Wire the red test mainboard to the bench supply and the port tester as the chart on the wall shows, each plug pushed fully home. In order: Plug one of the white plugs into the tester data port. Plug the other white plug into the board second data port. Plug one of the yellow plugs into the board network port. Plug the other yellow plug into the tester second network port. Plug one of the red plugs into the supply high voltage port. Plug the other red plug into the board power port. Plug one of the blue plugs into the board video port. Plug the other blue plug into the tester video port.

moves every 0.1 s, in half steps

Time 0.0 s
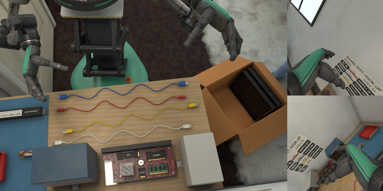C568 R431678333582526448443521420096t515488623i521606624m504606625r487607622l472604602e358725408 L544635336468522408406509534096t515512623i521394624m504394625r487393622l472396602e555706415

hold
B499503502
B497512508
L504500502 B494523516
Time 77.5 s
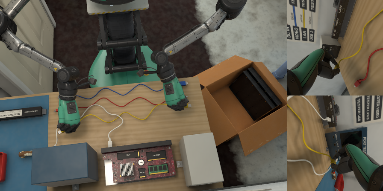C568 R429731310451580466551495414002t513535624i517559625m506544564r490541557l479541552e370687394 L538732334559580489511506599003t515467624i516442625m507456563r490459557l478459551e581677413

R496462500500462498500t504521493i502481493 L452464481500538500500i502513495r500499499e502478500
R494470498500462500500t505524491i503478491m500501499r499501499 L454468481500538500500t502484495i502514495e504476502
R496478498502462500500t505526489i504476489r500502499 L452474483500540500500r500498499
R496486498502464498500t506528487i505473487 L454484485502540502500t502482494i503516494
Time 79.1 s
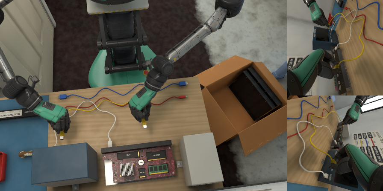C568 R427725305506581441600494503001t513536624i516559625m506545562r490543556l478542551e360680404 L500726318515581443595505532002t512465624i517442625m507455563r490457556l478458551e577669408

R500506482500478500500t505526489i505474488 L459504473502534500500
R500504486500486500500t504521492i504479491l500500499 L463504473500530500500
Rt503513496i502486495 L472504479500522502500
R500498500500498500500 L482502488500514502500
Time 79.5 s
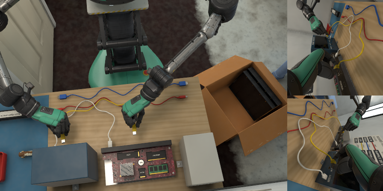C568 R427726303511581442599495512002t513535624i516560625m506545562r490543556l478542550e363682401 L492727312504581442599505514002t512465624i517442625m507455563r490457556l478458551e570669403

Lt508472488i505527487
Rt504514495 L498500500498502500500t507480493i503520492
Lt507487496i502513495
Lt505487496
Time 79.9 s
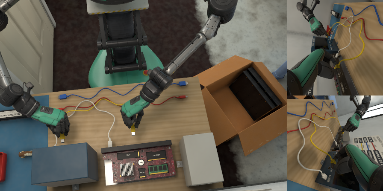C568 R427726303512581442599494512002t513535624i516559625m506545562r490543556l478542550e363682401 L491727312503581441599505512003t515466624i518442626m507455563r490457556l478458551e570670402

hold
hold
R502512496500502500500 L504516496500498500500
R502526490500504500500 L506534492500496500500
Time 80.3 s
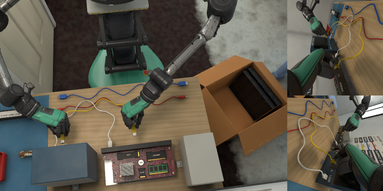C568 R427726303511581442599494512002t514535624i516559625m506545562r490543556l478542550e363682400 L492728312503581441599505513003t516466624i517442625m507455563r490457556l478458551e570671402

R502538486500504500500 L506546486500496500500e488514492
R502538484500504500500t501514495 L508544482500496500500
R504534484500504500500 L506530482t501486495
R502528484 L504516484500498500500
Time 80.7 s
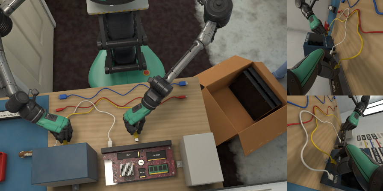C568 R428735299510581442599494509002t513535624i516559625m506545562r490543556l478542550e366686398 L494737308505581441599505516003t516466624i517442625m507455563r490457556l478458551e567674400

R502516484 L502504490
R502506486 L500500496
R502502492500502500500
hold
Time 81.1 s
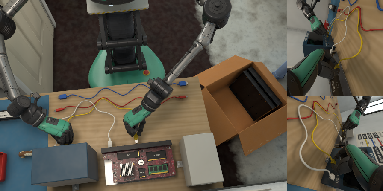C568 R429737297509581442600494508002t512535624i516559625m506545562r490543556l478542550e369687396 L494738307505581441599505516003t515466624i517442625m507455563r490457556l478458551e566675400

hold
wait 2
R498498500
R496498500
hold
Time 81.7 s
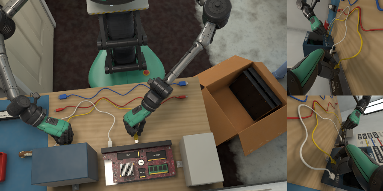C568 R428737297509581442600494508002t512535624i516559625m506545562r490543556l478542550e368687396 L494738307505581441599505516003t515466624i517442625m507455563r490457556l478458551e566675400

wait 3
Lt501486496
hold
hold
R500500498 L500500498
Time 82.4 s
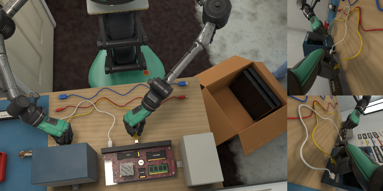C568 R428737297509581442600494508002t512535624i516559625m506545562r490543556l478542550e368687396 L494738307505581441599505516003t514467624i517442625m507455563r490457556l478458551e566675400

R500500496 L498498494
R500498494 L498498494
R502498494 L500498494
R502498494 L502500492
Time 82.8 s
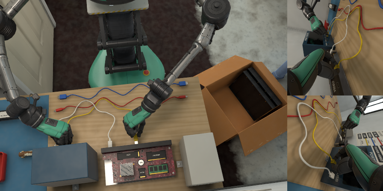C568 R428737295509581442600494508002t513535624i516559625m506545562r490543556l478542550e369687395 L493737306505581441599505516003t514467624i517442625m507455563r490457556l478458551e565676399

R502500492 L502500492
R500500490t502515495i503485494 L502500492
R500500488t502518494i504482493 L502502490
R498500488t501521492i504479491 L502502490
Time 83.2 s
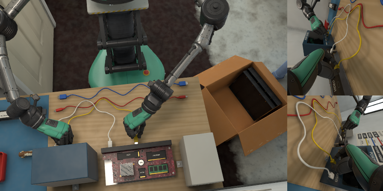C568 R428737295509581442600494508002t515535624i517559625m506545562r490543556l478542550e371688395 L494737305505581441599505516003t514467624i517442625m507455563r490457556l478458551e564677399

Rt501524491i503476490 Lt502482494i502516494
Rt501526489i502473487 Lt502479493i503519492
Rt501529487i503471485 Lt502476491i503522490
Ri504470485 Lt503474489i504525488
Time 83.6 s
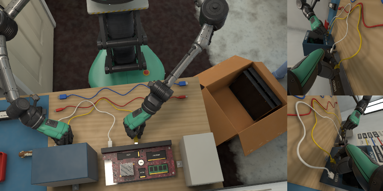C568 R428737295509581442600494508001t515536624i517560625m506545562r490543556l478542550e371688394 L494737304505581441599505516003t515466624i519442625m507455563r490457556l478458551e564677399

Lt503471488i502528486
R498502490t501528488 L500502496t503470487i502529485
hold
R498502492
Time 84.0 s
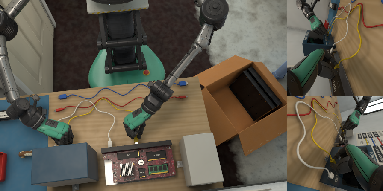C568 R428737295509581442600494508001t515536624i517559625m506545562r490543556l478542550e371688394 L494737304505581441599505516002t514466624i517443625m507455563r490457556l478458551e564677399

R498500498
R498500506
R498502508
R498502510t502526489i504474487
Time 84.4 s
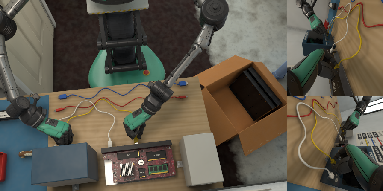C568 R428737295509581442600494508001t512536624i517559625m506545562r490543556l478542550e369688396 L494738304505581441599505516002t514466624i517443625m507455563r490457556l478458551e564677399

Rt504518494i502482492
R500498504t506512496i501487495
Rt509513497
R500500500
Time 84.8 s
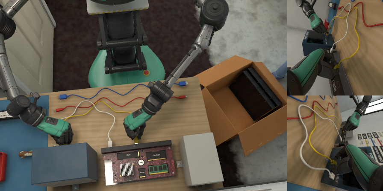C568 R428737297509581442600494508002t510534624i516558625m506545562r490543556l478542550e368687396 L494738304505581441599505516002t514466624i517443625m507455563r490457556l478458551e564677399

Rt506515496i502488496
hold
hold
R496502498
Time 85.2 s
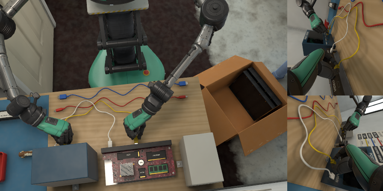C568 R428737297509581442600494508003t513534625i516559625m506545562r490543556l478542550e369687396 L494738304505581441599505516002t514466624i517443625m507455563r490457556l478458551e564677399

R494504494
R494502492e504494496
R498500492 Lt505470487
R500498492
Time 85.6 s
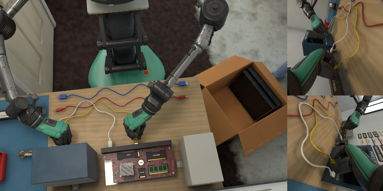C568 R427737295509581442600494508003t513534625i516559625m506545562r490543556l478542550e369687395 L494738304505581441599505516002t514466624i517443625m507455563r490457556l478458551e564677399

R502500492
R502500490t502516494i503485494
R500500488t501520493i503482493 Lt505477491i503522490
R498500488t500522491i503480491 Lt504485495i501514495r500500499
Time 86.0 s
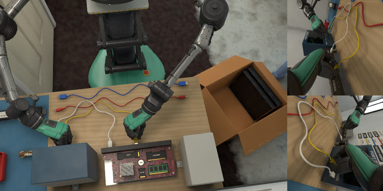C568 R427738295509581442600494508003t515534625i517559625m506545562r490543556l478542550e371687395 L494738304505581441599505516002t514466624i517443625m507455563r490457556l478458551e564677399

R500498490498500500500t500525490i503477490 Lt504486495i501513495
Rt501528488i505475488
Rt502531486i506472486
hold
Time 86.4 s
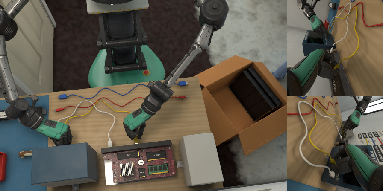C568 R427737295509581442600495508002t515535624i516558625m506545562r490543556l478542550e371687395 L494738304505581441599505516003t514467624i516442625m507455563r490457555l478458551e564677399

hold
R500500498t501530486
R502500504
R502500508
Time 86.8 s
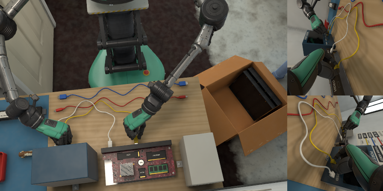C568 R427737295509581442600494508002t513535624i516558625m506545562r490543556l478542550e370687395 L494738304505581441599505516003t514467624i516442625m507455563r490457555l478458551e564677399

R500498510 Lt503484495i503515495
R500498508t505523492i504479491 Lt503481494i503518493r500500501
Rt507514496i502486495 Lt503478492i504521491
Rt508513497i502487496 Lt504475490i504523489
